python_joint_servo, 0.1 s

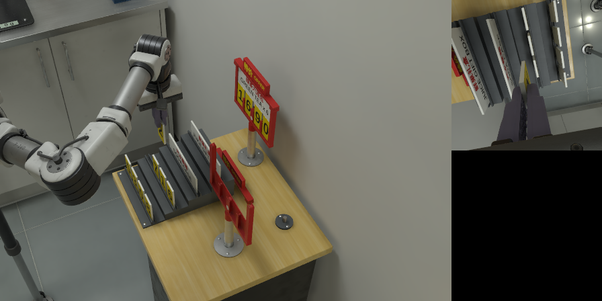R joints 56 103 -76 117 -72 96 138, 652 36 270, 0 0 -100, -96 -28 0, 4. Torso joints 674. Camera 623 -1024 1288, 13 67 -73, 99 -17 1
arm.servo_j([0.974, 1.798, -1.326, 2.041, -1.255, 1.677, 2.400])
arm.gripper.move(0.004)
torso.move(0.674)

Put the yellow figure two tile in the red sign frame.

arm.servo_j([1.026, 1.813, -1.269, 1.948, -1.231, 1.753, 2.279])
arm.gripper.move(0.000)
torso.move(0.673)
